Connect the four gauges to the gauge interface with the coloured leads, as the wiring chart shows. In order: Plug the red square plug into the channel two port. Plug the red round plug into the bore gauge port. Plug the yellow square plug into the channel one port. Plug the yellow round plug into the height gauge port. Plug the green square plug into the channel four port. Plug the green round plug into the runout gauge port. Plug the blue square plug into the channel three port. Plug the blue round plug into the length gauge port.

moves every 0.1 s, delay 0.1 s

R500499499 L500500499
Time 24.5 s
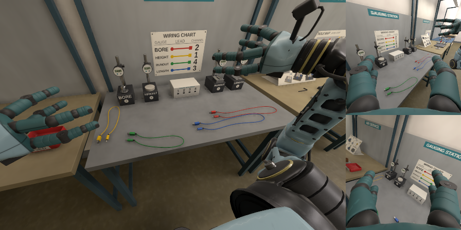C541 R540518337430507571565466568112t519434631i519566631m481566631r481434631e591589302 L448538300554507584584500446112t519566631i519434631m481434631r481566631e383569196 E469542

R500497499 L500497499
R500492499e500492500 L500492499e500493500
R500484498e499485500 L500483498e500484500
R501475498e500476500 L501475498e500476500
R501467498e503468501 L501468498e500472503
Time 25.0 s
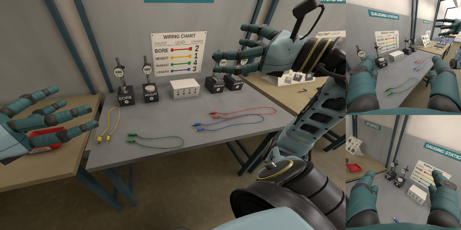C541 R540518337430507571565466568112t519434631i519566631m481566631r481434631e591589302 L448537300554507584584500446112t519566631i519434631m481434631r481566631e383569196 E469542

R501466498e503466501 L501466499e500470503
R500467499e502467501 L500466499e500470502
R500468499e501469501 L500468499e500470501
R500470499e500471500 L500471499e500471500
R500470498e500471500 L500470498e500471500
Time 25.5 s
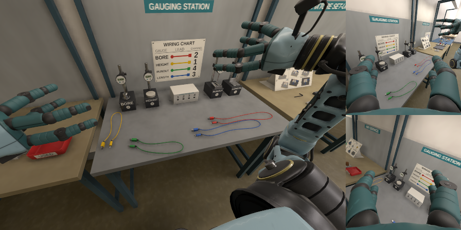C541 R540517337430507571565466568112t519434631i519566631m481566631r481434631e592587303 L448536300554507584584500446112t519566631i519434631m481434631r481566631e382569197 E469542

R500471498e500472500 L500471498e500471500
R500472498e499473500 L500472498e500472500
R500475499e498476499 L500475499e500473499
R500480499e495482497 L500480499e501476497
Le501484498
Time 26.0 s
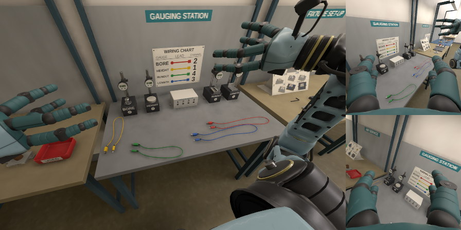C541 R540517337430507571565466568112t519434631i519566631m481566631r481434631e592588303 L448537300554507584584500446112t519566631i519434631m481434631r481566631e382569196 E469542

hold
hold
hold
hold
B503496498
B508489494
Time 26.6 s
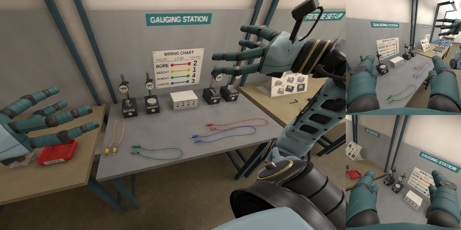C541 R540518337430507571565466568112t519434631i519566631m481566631r481434631e591589303 L448538300554507584584500446112t519566631i519434631m481434631r481566631e383569196 E469542

B513480490
B518472487
B524465483
B528459480
R501500501 B531454477
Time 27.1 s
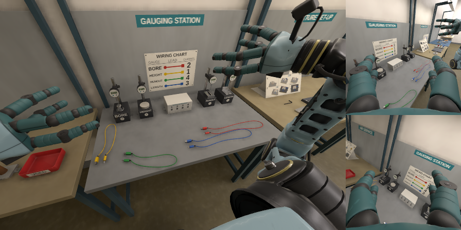C541 R540518337430507571565466568112t519434631i519566631m481566631r481434631e593590305 L448538300554507584584500446112t519566631i519434631m481434631r481566631e384569200 E469542

B534449475
B536446474
B538443473
B538442472
B538442471
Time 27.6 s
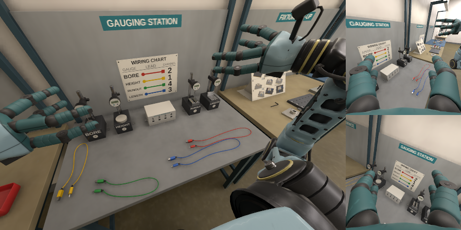C541 R540518337430507571565466568112t519434631i519566631m481566631r481434631e594589305 L448538300554507584584500446112t519566631i519434631m481434631r481566631e384569201 E469542

B537444472
B535447474
B533451476
B530456478
B526461481
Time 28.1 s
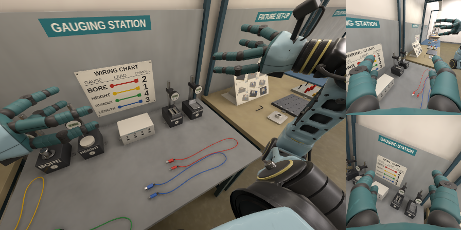C542 R540518337430507571565466568112t519434631i519566631m481566631r481434631e592589303 L448538300554507584584500446112t519566631i519434631m481434631r481566631e383569198 E469542

B522468485
B517476488
B511483491
B506491496
hold
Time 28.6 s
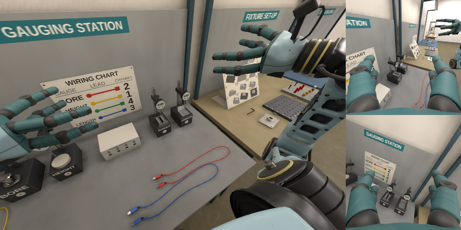C542 R540518336430507571565466568112t519434631i519566631m481566631r481434631e591589301 L448538299554507584584500446112t519566631i519434631m481434631r481566631e382569194 E469542

hold
hold
hold
hold
hold
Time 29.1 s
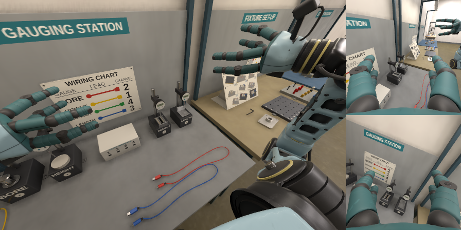C541 R540518337430507571565465568112t519434631i519566631m481566631r481434631e591589303 L448538300554507584584500446112t519566631i519434631m481434631r481566631e383569196 E469542

hold
hold
hold
hold
hold
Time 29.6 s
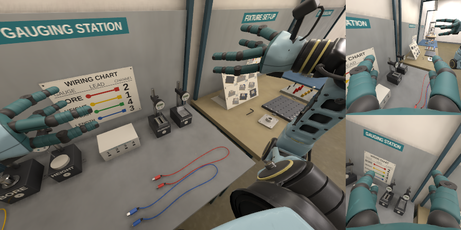C541 R540518337430507571565466568112t519434631i519566631m481566631r481434631e591589302 L448538300554507584584500446112t519566631i519434631m481434631r481566631e383569196 E469542

E503502
E521511
E551526
E582542
E599551
E596550
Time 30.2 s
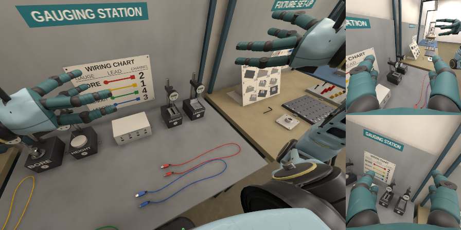C548 R563516327448507585579466551112t519434631i519566631m481566631r481434631e605587282 L465535312572507569570500428112t519566631i519434631m481434631r481566631e379567225 E482548

E572537
hold
hold
hold
hold
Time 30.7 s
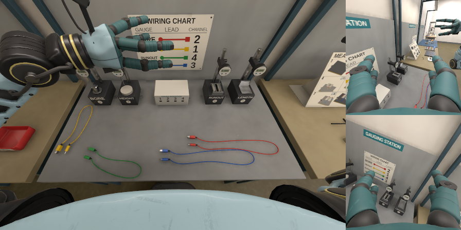C557 R590513307475507597590466525112t519434631i519566631m481566631r481434631e617584251 L492532322589507545545500411112t519566631i519434631m481434631r481566631e383564265 E500557

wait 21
R500500500500500501500
R500504504497501505500
R501512513492502512500
R502524524485504521500e497503499
R503538536477508530500e497505499
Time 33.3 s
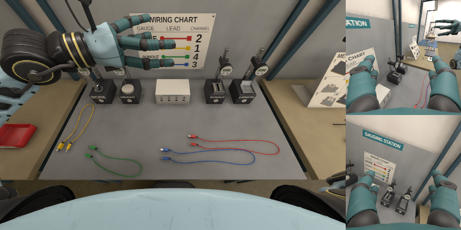C557 R591515309476510597593474526112t519434631i519566631m481566631r481434631e616584251 L492532322589507545545500411112t519566631i519434631m481434631r481566631e383563265 E500557

R503553545471512538500e496507498
R501569551465518545500e495508496
R499586551461525549500e494510494
R495601547459531550500
R491614539458538548500
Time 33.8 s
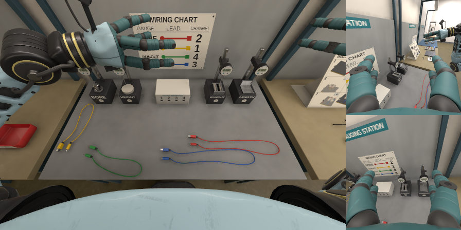C557 R592540328482540590593536503112t519434631i519566631m481566631r481434631e614588249 L492532322589507545545500411112t519566631i519434631m481434631r481566631e383563265 E500557

R488622527458543544500e491513490
R485625514461546538500e491512489
R483622501464547532500e492512488
R482613490469546524500e492511488
R483600482474542518500e493509489
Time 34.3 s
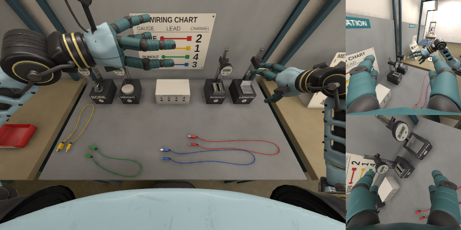C557 R587589337495577564542560432112t519434631i519566631m481566631r481434631e611593244 L492532322589507545545500411112t519566631i519434631m481434631r481566631e383563265 E500557

R485584478479536512500e494508490
R487565478485528507500e495506492
R491546482489520504500e496504495
R494526488494512502500e498502497
R497512493
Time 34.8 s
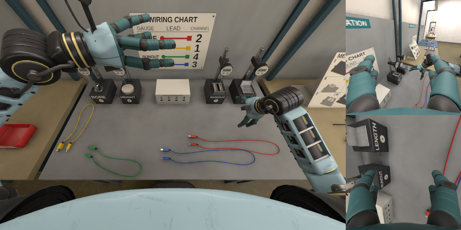C557 R582619330506590543499543410112t519434631i519566631m481566631r481434631e609596241 L492532322589507545545500411112t519566631i519434631m481434631r481566631e383563265 E500557

hold
hold
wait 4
R500499498
hold
hold
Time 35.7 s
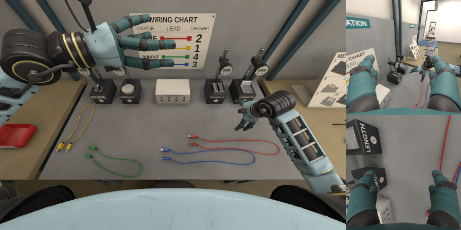C557 R582620328507591541496541409112t519434631i519566631m481566631r481434631e609596240 L492532322589507545545500411112t519566631i519434631m481434631r481566631e383563265 E500557

hold
R500499498500505502500t500506500i500494500m500494500r500506500 L501503499497499502500t500494500i500506500m500506500r500494500
R500500497501511505500t500512500i500488500m500488500r500512500e500500499 L503507499493499505500t500488500i500512500m500512500r500488500
R499501496502521510500t500512500e501499498 L507515500485496510500t500488500i500512500m500512500r500488500
R498502494502531514500t500511500i500489500m500489500r500511500e502498496 L511524501478494515500t500489500i500511500m500511500r500489500
R497503493503540518500t500511500i500489500m500489500r500511500e498502495 L514533502470489520500t500489500i500511500m500511500r500489500
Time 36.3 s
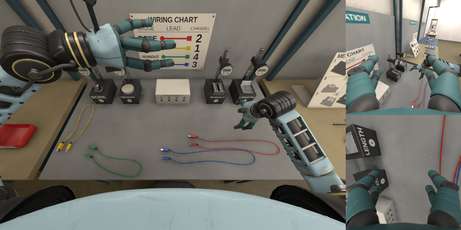C557 R582621328507591541481542411093t519446631i519555631m481555631r481445631e609596240 L493535322588517545547494412093t519554631i519445631m481445631r481555631e385562270 E500557

R496503492503546521500t500511495i500489498m500489498r500511498e496504495 L516541503465485523500t500489495i500511497m500511497r500489497
R496503493504547521500t500511490i500489493m500489493r500511493e497503495 L516546502463480524500t500489489i500511492m500511492r500489492
R495503494503544520500t500517482i500488486m500488486r500512486e499502497 L516549502463475523500t500483482i500513486m500513486r500487486
R495502495503535516500t500514485i500484483m500484483r500516483e502499499 L515552500464471522500t500486485i500516483m500516483r500484483
R496501496502525512500t500511488i500487485m500487485r500513485 L515555500466467520500t500489489i500513486m500513486r500487486
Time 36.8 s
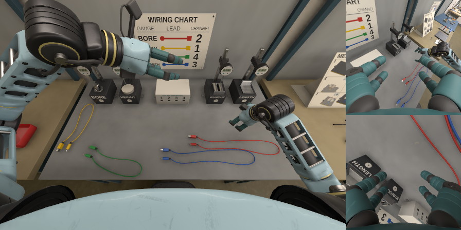C557 R580622325507591541424532443055t519467618i519538623m481538623r481462623e608596238 L499554324565562543570472434055t519533618i519462622m481462622r481538622e400557288 E500557

Rt500508493i500490489m500490489r500510489 L515558499469463516500t500493494i500510490m500510490r500490490
Rt500502497i500492493m500492493r500508493 L515561498471460512500t500498497i500507494m500507494r500493494
R499500499500502501500t500503498i500498497m500498497r500502497 L515564496474457505500t500497498i500502497m500502497r500498497
Rt500502500i500497499m500497499r500503499 L516567495477454498500i500503498m500503498r500497498
Rt500504498i500496498m500497498r500504498 L517570493479453491500t500496498i500504498m500504498r500496498
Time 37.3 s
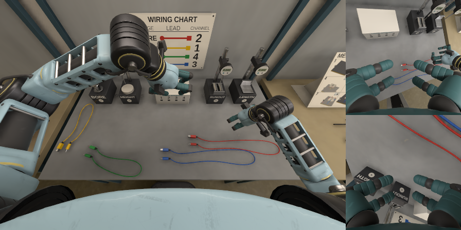C557 R579622325507591541414526457033t519476609i519525609m481525610r481475609e607597237 L505578324532588535595469492033t519524609i519475610m481475610r481525610e417559298 E500557

R499499499t500501500i500498499m500498499r500502499 L518572492481452487500t500499500i500501500m500501500r500499500
Ri500499500m500499500r500501500 L518572490480451487500
L518572489479451490500
L519570488478451494500
L519568487477451499500
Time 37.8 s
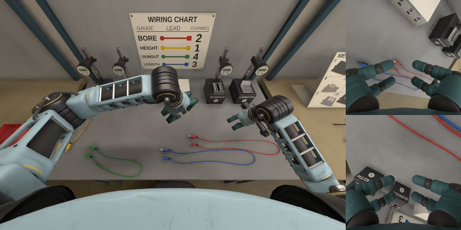C557 R579622325507591541414526457029t519478609i519523609m481523609r481477609e608597237 L512607321523593527571465561030t519523609i519477609m481477609r481523609e427575296 E500557

L519565487476452504500
L519561486477454507500
L516556487480460509500
L513550489485468509500
L508540492491478506500
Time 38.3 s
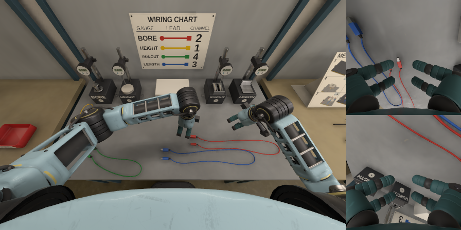C557 R579622325507591541414526457029t519478609i519523609m481523609r481477609e607597237 L519632316505600506520493598030t519523609i519477609m481477609r481523609e444585292 E500557

L504530495495488503500
L501518497
hold
hold
hold
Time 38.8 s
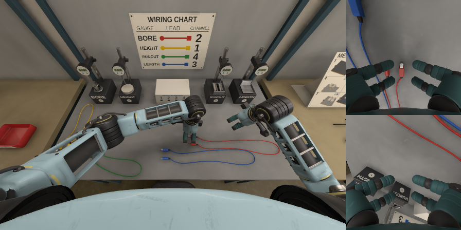C557 R579622325507591541414526457029t519478609i519523609m481523609r481477609e607597237 L521642315500600500506500600030t519523609i519477609m481477609r481523609e448587290 E500557

hold
hold
hold
hold
R498499499 L498499498
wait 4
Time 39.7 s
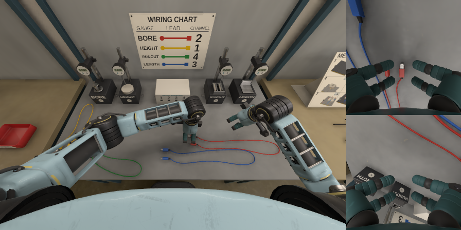C557 R579622325507591541414526457029t519478609i519523609m481523609r481477609e607597238 L521642314500600500506500600030t519523609i519477609m481477609r481523609e448588290 E500557

L500507498t500499500i500502499m500502499r500498499
L500515497t500497498i500505497m500505497r500495497e504507494
L500523496t500499500i500502499m500502499r500498499
L500527496t500497499i500505498m500505498r500495498
L500525497501500500500t500496501i500504501m500504501r500496501
L499520497
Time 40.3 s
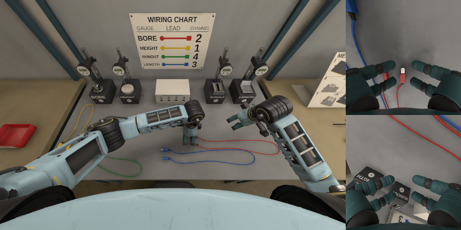C557 R579622325507591541414526457029t519478609i519523609m481523609r481477609e607597238 L521650314500600500506500600023t519520608i519481607m481481607r481519608e449591288 E500557

L499513498t500500501i500499501m500499501r500501501
Lt500498499i500503499m500503499r500497499
Lt500496497i500507496m500507496r500493496
Lt500494497i500510495m500510495r500490495
hold
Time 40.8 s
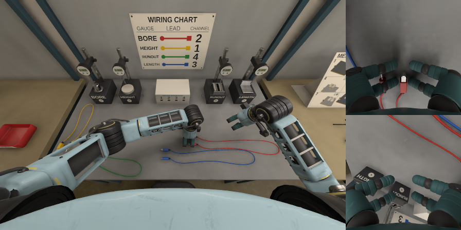C557 R579622325507591541414526457029t519478609i519523609m481523609r481477609e607597238 L521654314500600500506500600012t519515606i519486606m481486606r481514606e449591287 E500557

Lt500496499i500505498m500506498
Lr500494497
hold
Li500501501
Lr500494497
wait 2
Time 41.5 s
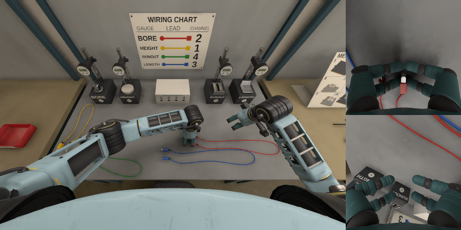C557 R579622325507591541414526457029t519478609i519523609m481523609r481477609e607597238 L521654314500600500506500600001t519510605i519493604m481488606r481512606e449591287 E500557

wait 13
L499497499
R498499499 L499493499
R493499498500501501500 L499486499m500506497
R484499498500501503500e502498506 L498479500500502499500
R469500497500503505500e502497512 L493471504502508494500
R454500497500504508500e501497519 L486467510505517489500
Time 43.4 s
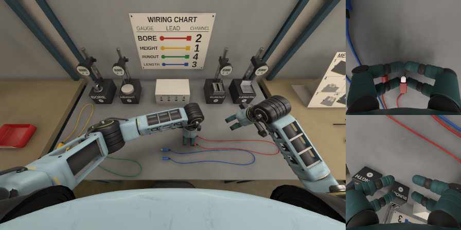C557 R574622325505591541412523458029t519478609i519523609m481523609r481477609e607597239 L521648314502600501509499600001t519510605i519493604m481488607r481512607e447590288 E500557

R438500496500505511500e496501526 L477470518510528482500
R427499496500506513500e490504532 L470476523515536477500
R420500495499506514500e484507536 L467480526520541474500
R418500494498506516500e476510537 L466482527524543473500
R418499493494505521500e468516530 L466481527529543473500
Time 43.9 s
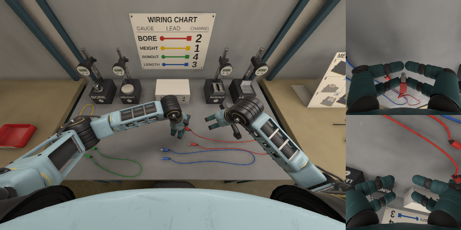C557 R547623323494591540406509466029t519478609i519523609m481523609r481477609e603598252 L511638323534593512549472583001t519510605i519493604m481488607r481512607e422587286 E500557

R418499493490503528500 L467480526532541475500
R420497493485501536500 L469479524534536477500
R424497493481499540500 L472480521532530480500
R436496494481498540500 L478484517527522484500
R448495495483497536500 L484489512520514489500
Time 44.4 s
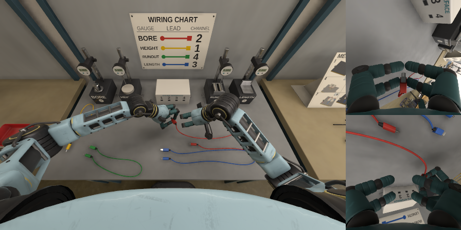C557 R516622320455586522412461471029t519478609i519523609m481523609r481477609e588606256 L501630332567571522563430532000t519510605i519493604m481488607r481512607e402582277 E500557

R464496496487498528500 L490494507
R476496497491498520500 L496497503506503497500
R487498498495499512500
hold
hold
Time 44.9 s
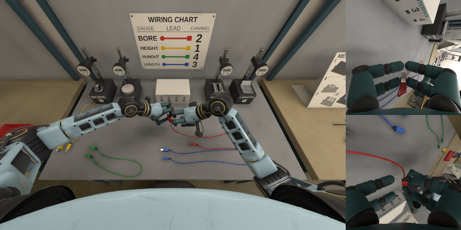C557 R505621319433574511426437476029t519478609i519523609m481523609r481477609e583609255 L499629334573564525561423520000t519510605i519493604m481488607r481512607e399582274 E500557

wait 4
R501500499 L501500498
R502500499
hold
hold
L501499499
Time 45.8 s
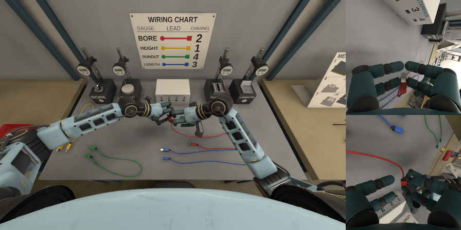C557 R505621319432573511427436476029t519478609i519523609m481523609r481477609e582609254 L499629334573564525561423521000t519510605i519493604m481488607r481512607e399582274 E500557

hold
hold
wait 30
R495505499500499499500t500501500i500499500m500499500r500501500
R489511500501499499500
R482518501502498498500
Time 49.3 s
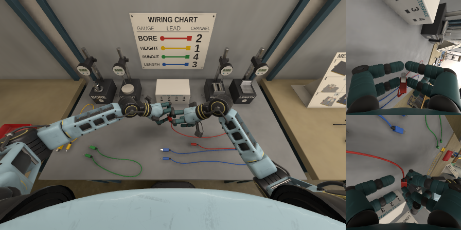C557 R504622319433573510427436475028t519478609i519522609m481522609r481478609e582609255 L499629334573564525561423521000t519510605i519493604m481488607r481512607e399582274 E500557

R479522502502498498500t500505500i500495500m500495500r500505500
R480520502
R484517501t500505500i500495500m500495500r500505500
R490510500501500500500t500505500i500495500m500495500r500505500
Rt500505500i500495500m500495500r500505500
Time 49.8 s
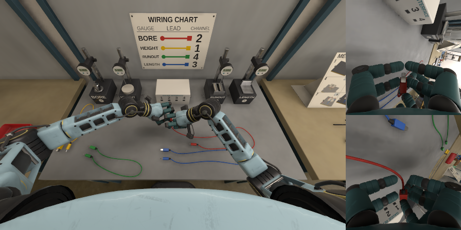C557 R497630320434574510427438473016t519484609i519517609m481517609r481483609e577610255 L499629334573564525561423521000t519510605i519493604m481488607r481512607e399582274 E500557

Rt500505500i500495500m500495500r500505500
Rt500505500i500495500m500499500r500500499
R500500499t500505500i500495500r500499500
Rt500505500i500495500m500501499
Rt500505500i500495500
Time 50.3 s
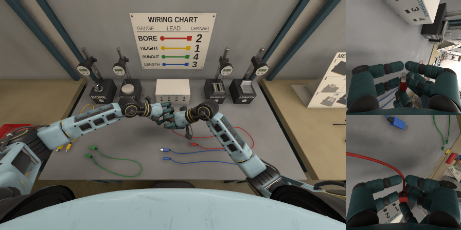C557 R496630320434574511427438473002t519492609i519510609m481515609r481484609e577610255 L499629334573564525561423520000t519510605i519493604m481488607r481512607e399582274 E500557

Rt500505500i500495500
Ri500497500
Rt500506494i500490492m500490494r500510494
Rt500511489i500482484m500482487r500518487
Rt500515485i500478477m500479482r500521481
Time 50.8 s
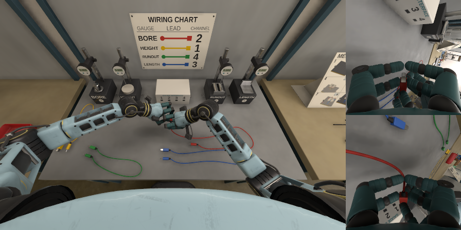C557 R496630320434574511427438473000t519494609i519508610m481513608r481487608e577610255 L499629334573564525561423520000t519510605i519493604m481488607r481512607e399582274 E500557

Ri500479479r500520482
Rt500512489i500482482
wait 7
Li500499500m500505497
Lt500503502i500496502m500501499r500498499
Lt500506503i500492504m500497501r500503501
Lt500506503i500490504m500495502r500505502
Lm500495502r500505502
